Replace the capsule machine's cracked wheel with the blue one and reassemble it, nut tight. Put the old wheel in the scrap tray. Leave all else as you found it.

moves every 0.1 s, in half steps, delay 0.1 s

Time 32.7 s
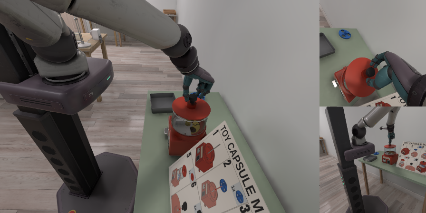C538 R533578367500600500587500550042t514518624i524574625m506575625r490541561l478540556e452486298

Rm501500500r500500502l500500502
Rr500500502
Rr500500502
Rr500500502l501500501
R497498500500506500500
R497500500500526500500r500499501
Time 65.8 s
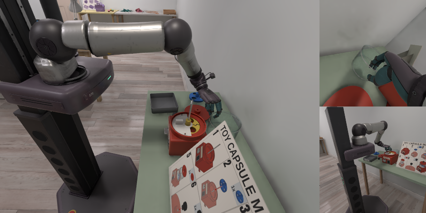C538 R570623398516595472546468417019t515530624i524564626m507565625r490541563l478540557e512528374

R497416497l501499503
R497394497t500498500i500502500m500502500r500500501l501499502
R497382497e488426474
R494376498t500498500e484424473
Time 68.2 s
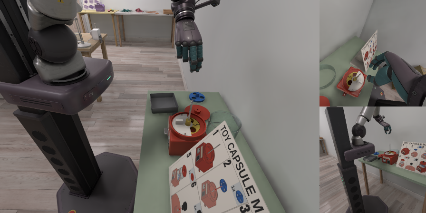C538 R527556371514599497503497400023t515528624i524566626m506566625r490540566l479539559e467461342

R475620483
R481622488504506498500e570556484
R485622492
R488618492
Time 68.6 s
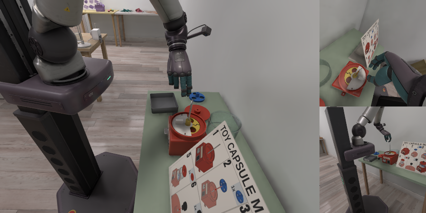C538 R524578368514599499499499400023t515528624i524566626m506566625r490540566l479539559e479470340

R491610495
R494590498
R496566499
R497540500
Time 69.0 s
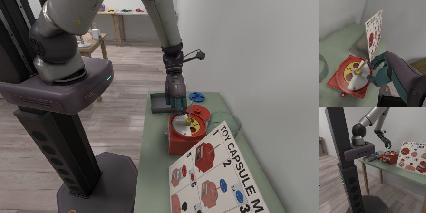C538 R523596368514599499499499400023t515528624i524566626m506566625r490540566l479539559e490481341

hold
R499504499
hold
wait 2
R497512497
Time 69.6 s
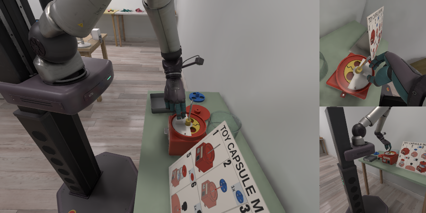C538 R523598368514599499499500400023t515528624i524566626m506566625r490540566l479539559e491483341

R497526497
R500538497501498501500
R500542497
R499538499
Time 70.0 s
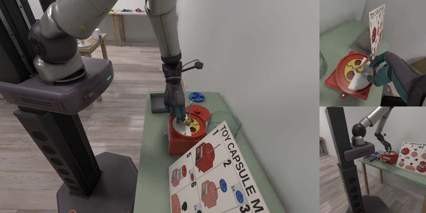C538 R523604367514599500499500400023t515528624i524566626m506566625r490540566l479539559e494487342

R499532499500498500500
R499518499
hold
hold
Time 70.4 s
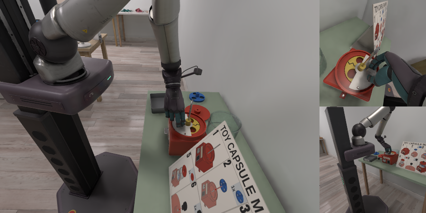C538 R523609367514599500500500400023t515528624i524566626m506566625r490540566l479539559e497490342

Rt500506500i500494500m500496500
R497500500
Ri500494500m500496500
Rt500505500i500494500m500496500
Rt500504500i500494500m500496500
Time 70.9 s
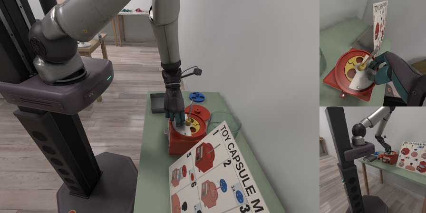C538 R523609368514599500500500400013t515533624i524560626m506562625r490540566l479539559e497490342

Rt500504500i500493500m500496501
Rt500500499i499499499m500495500
Rm500495500
Rt501506498i498493498m500498499
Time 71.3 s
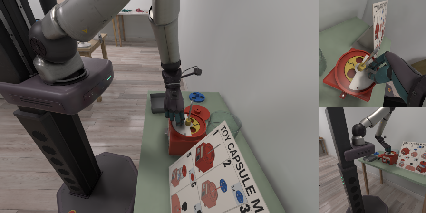C538 R523609367514599500500500400009t515534625i524558626m507558626r490540566l479539559e497490342

Rt501515496i498489497m499495497r500500498l500501498
Rt502522493i498486496m499492495r500500497l501500497
Rt502524492i497486495m499490495l501501497
Rr500500497l501501498
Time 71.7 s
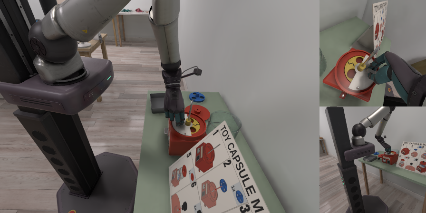C538 R523609367514599500500500400006t515536624i525557626m506557625r490540564l479539557e497490342

Rt502522491i496485494r500500497l501500498
Rl500500498
Ri497485494r500500497l500500498
hold
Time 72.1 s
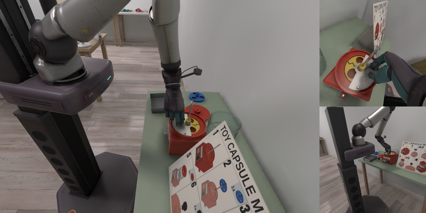C538 R523609367514599500500500400005t515536624i524557626m506557625r490540560l479540554e497490342

Rr500501497l500501498
R499496499
R499480499e490490491
R499458499r500501498l500501498e478474489
R497434500e465454488
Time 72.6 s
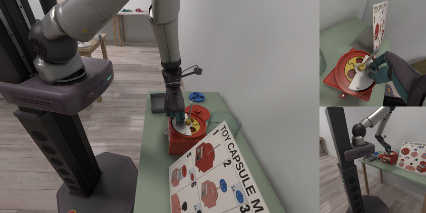C538 R523606367514599500500500400005t515536624i524556626m506557625r490541557l478541552e495488341

R497418500e455442490
R497412497r499501499
R497410497
R499410499
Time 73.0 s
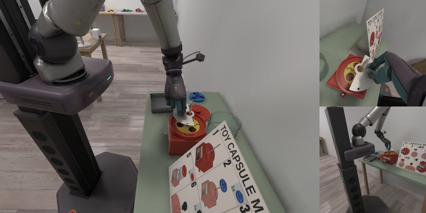C538 R523591367514599500500500400005t514536624i524556626m506557625r490542556l478542551e486477340

R497412500
R497420497
R496432496
R484458491
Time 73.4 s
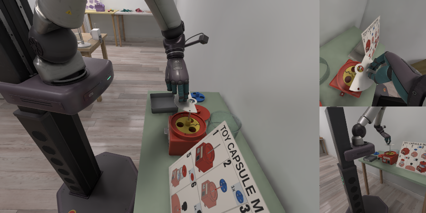C538 R523576367514599500500500400005t514536624i524556626m506557625r490542556l478542551e476468340

R469486483
R449520473
R435542464500502500500e490502481
R422564458
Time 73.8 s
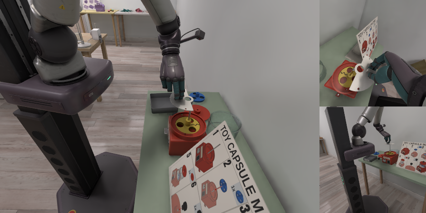C538 R515577363514599500500500400005t514536624i524556626m506557625r490542556l478542551e472466338

R420578458
R423590461500502500500
R428596463
R437604468e571574483
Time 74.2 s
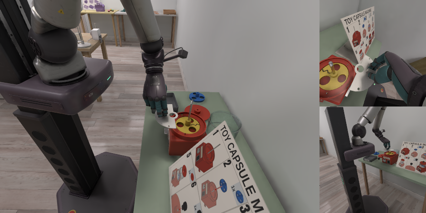C538 R502593356514599500499500400005t514536624i524556626m506557625r490542556l478542551e477472335

R446608471e580592482
R456614477e587610486
R463616481e583620494
R474618487i498487495r500501500e575626500
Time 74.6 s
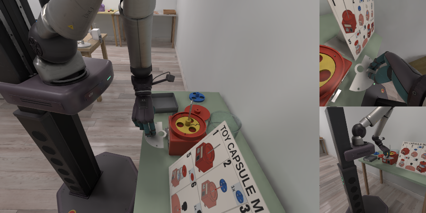C538 R494614352514599500499500400005t514536624i524556626m506557625r490542556l478542551e492490332

R481614491e562626502
R488598495e547608507
R491580498
R496556499
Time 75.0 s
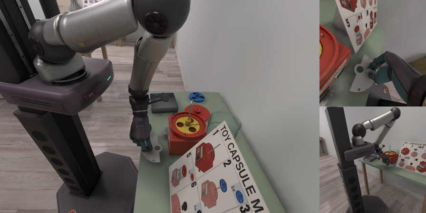C538 R491632350514599500499500400005t514536624i526555626m506557625r490543556l478542551e502510333

R497536500
R499520499
R499512499
hold
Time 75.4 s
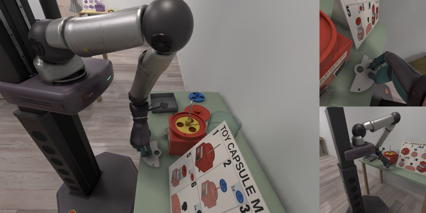C538 R491638350514599500499500400005t514536624i526555626m506557625r490543556l478542551e504516334

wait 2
Rt502511497i498494498m500494498
Rt500501500i499500500m500499500
Rt500498500i500502500m500502500
Rt500496500i500504500m500504500
Rt500491499i502514500m500510499r500499502l500499501
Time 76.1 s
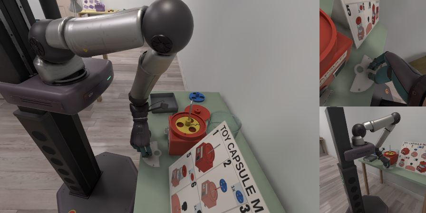C538 R491638350514599500499500400010t514533625i525557626m507560626r490543556l478542551e504516334

Rt501491499i499511499r500497503l501497503
Rt501495500i499507499m500505500r500498506l501498505
Rt501500500i498500499r500499504
R497488500m500499500l500500502
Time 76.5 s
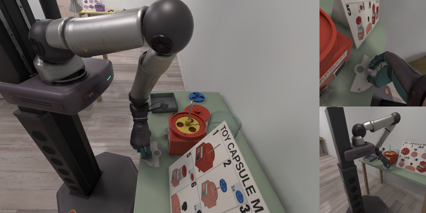C538 R491638350514599500499500400026t515526624i525567625m507567625r490541561l479539555e504516334

R497470500i499499500r500500502l500501503
R500442500501502499500r500500502
R503416500r500500502
R512396505501500496500t500494500i500505500m500505500r500500502l500500502e454394494
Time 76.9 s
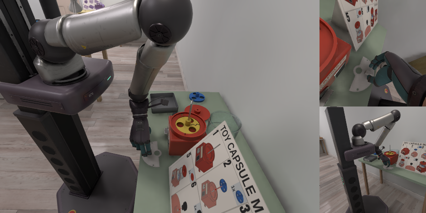C538 R491629351514599500498500400024t515527624i524567625m507567625r490541563l478540558e501507333

R521388513498500493500r500500502e449386500
R537390522499500489500t500495500r500500502e445394510
R556402533499500483500l501499501e453410517
R575420542500500479500
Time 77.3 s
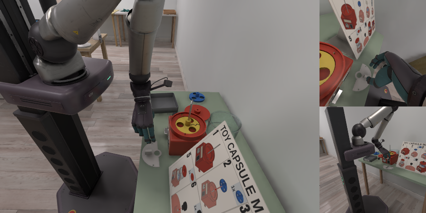C538 R498610354520598500498500400034t515522624i524571625m507572625r490541565l478540559e491487334

R589442550500500476500
R594464551498500475500
R592486550500500476500
R583502539500500479500
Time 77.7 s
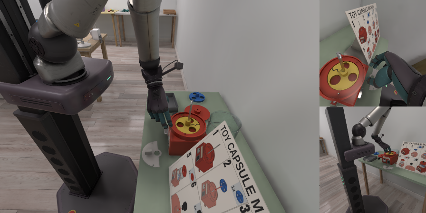C538 R515602363534594499498500400035t515522624i524572625m507572625r490541566l479539560e492484341

R568510526500500484500
R553516515501500490500
R543522509501500493500
R539526505
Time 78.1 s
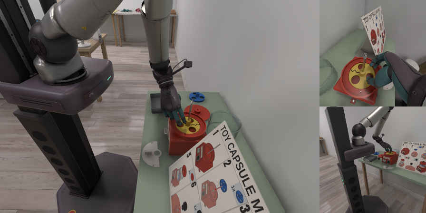C538 R527604367541591499498500400035t515522624i524572625m507572625r490541566l479539560e496488344

R533526502
R524518500
R511510499
hold
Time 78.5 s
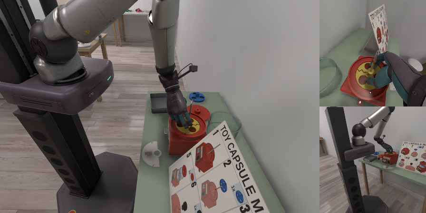C538 R532608367542591499498500400035t515522624i524572625m507572625r490541566l479539560e499492345

hold
Rt500505500i500495500m500495500
hold
Ri500495500m500495500
Rt500504500i500495500m500495500
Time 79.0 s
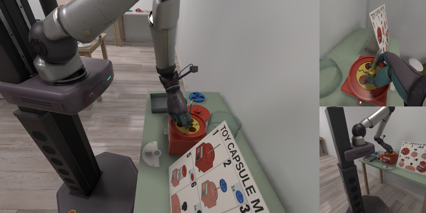C538 R532609367542591499498500400026t515526624i524567625m507567625r490541566l479539560e499492345

Rt500503500i500495500m500495500
Rt500503500i500495500m500495500
Rt500504500i500495500m500495500
Ri500495500m500495500
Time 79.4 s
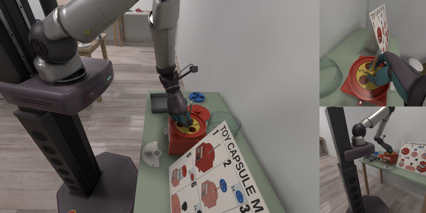C538 R532609367542591499498500400018t515529624i524562625m507562625r490541566l479539560e499492345

Rt500499500i500494500m499500500
Rt500505499i499497499m499497499l500500499
Rt501513497i499495498m499494497r500500497l500500497
Rt501516495i498495497m500493496l501500497
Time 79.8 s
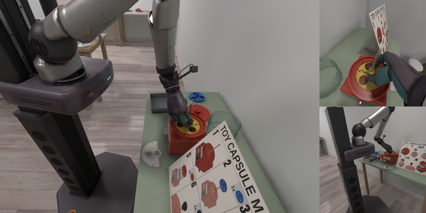C538 R532608367542591499498500400016t515529624i524559626m506561626r490541566l479539560e499492345

Rt501512497i499495498m500494498r500500497
Rt501512497i499493498m500493498r500500497l501501497
hold
Rm500492497r500500497
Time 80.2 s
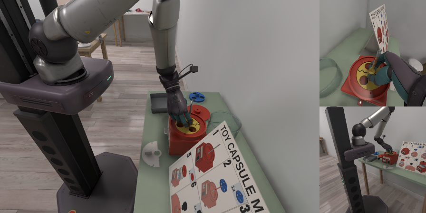C538 R532609367542591499498500400014t515531624i524559625m506561626r490540562l479540556e499492345

Rr500500497l500500498
hold
R497488500r500501497l500500498e495496493
R497468500e487480491
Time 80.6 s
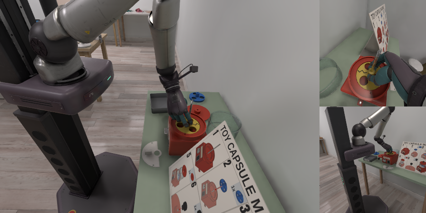C538 R532608367542591499498500400014t515530624i524559626m507560626r490540558l479540553e499492345

R497446500e474462490
R497432500r500501499l500501499
R497426500
R499422499
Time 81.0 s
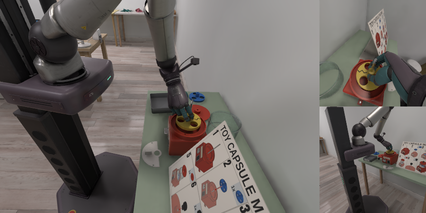C538 R532596367542591499498500400014t515530624i524559626m507561626r490542557l478541552e493484343

R499422499t501514496r499501499l500501499
R497422500t501513497
R497422500
R497422500
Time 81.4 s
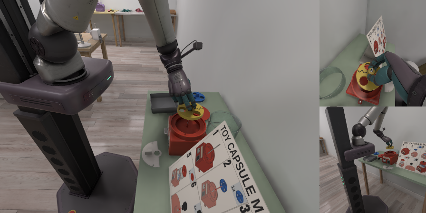C538 R532584367542591499498500400014t515531625i524559626m507561626r490542556l478542551e483473342

R499422499e444454493
R499422499e443458495
R496430507500498500500e450464499
R491444519500496500500
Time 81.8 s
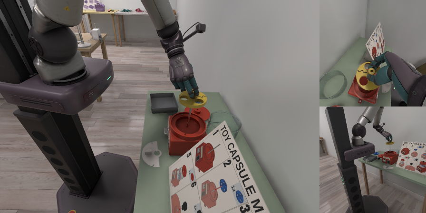C538 R532570368542591499498500400014t515530625i524559626m507560626r490542556l478542551e473465342

R485470541499494499500t502515495r500501500
R478502564499490499500t502516494i498492497m499491496
R471530587500488500500t502518494m499490496
R466548601500486500500
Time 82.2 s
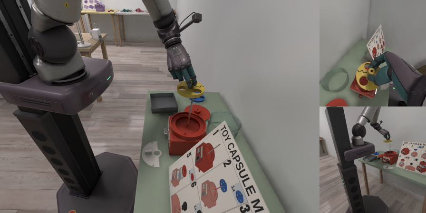C538 R529569378542591501503500400013t515531624i524559625m506560626r490543556l478542551e475465346

R464554607500484500500
R463558609500484500500
R463558609501484499500
R463560609501484499500e566564585
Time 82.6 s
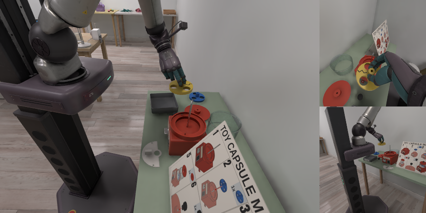C538 R523579398542591505513500401013t515531624i524559625m506560626r490543556l478542551e488474360

R463558609501484501500
R463558609501484501500
R464560607500484500500
R463562606500484500500
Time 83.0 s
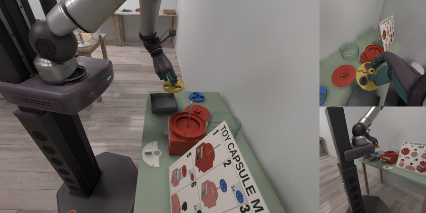C538 R516590418541591510523500403013t515531624i524559625m506560626r490543556l478542551e497485377

R466572598500486500500
R470584588501488499500
R476596567501490499500
R483600546503492500500e513590567
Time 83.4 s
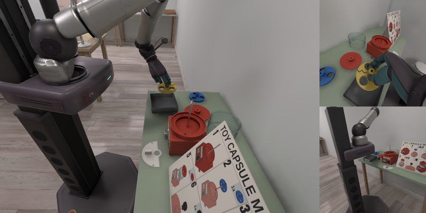C538 R511605435541591512530500405013t515531624i524559625m506560626r490543556l478542551e500500395

R489590525e511578545
R494570510e508562531
R496542502500498500500
R497518500
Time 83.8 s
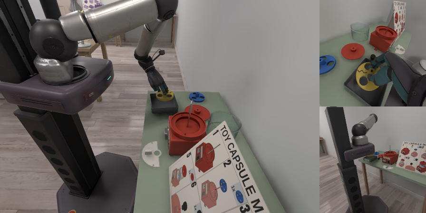C538 R510619439540591514532500405013t515531624i524559625m506560626r490543556l478542551e502511401

Rt501514496i498493498m500491496
R499498499t501513497i499494498m500492497
Rt501515496i499493498m500491496
Rt501517495i499492497
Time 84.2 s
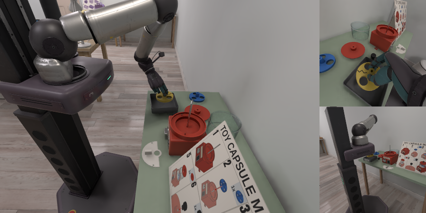C538 R510620439540591514533500405014t515530624i524559626m507560626r490543556l478542551e502512401

Rt502518494m499490495
R499500499i498492497
R497516497499500501500
R496534496499500504500
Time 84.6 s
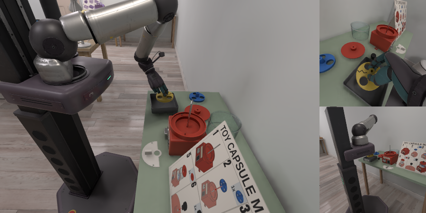C538 R510621439540591514533500405013t515531624i524558625m506560626r490543556l478542551e502512401

R494550495498500506500
R493554493498500509500
R493544496
R494530498
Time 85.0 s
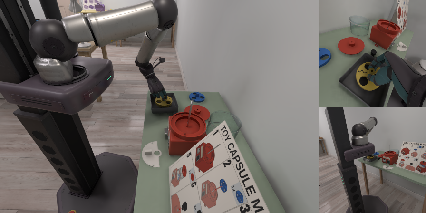C538 R509630438536593512533500405013t515531624i524558625m506560626r490543556l478542551e503519403

R497520497499500501500
R499512499
R499506499
hold
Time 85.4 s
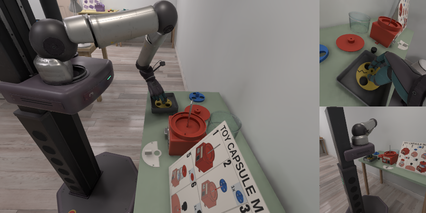C538 R509633438535593512532500405013t515531624i524558625m506560626r490543556l478542551e503521404

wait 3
Rt501509498i499496499m500495498
Rt499500500i500499500m500499500
Rt500498500i500502500m500502500
R499500499t500496500i500504500m500504500
Rt500491499i500513499m500512499r500499502l500499501
Rt500490500i500513500r500500504l501497503
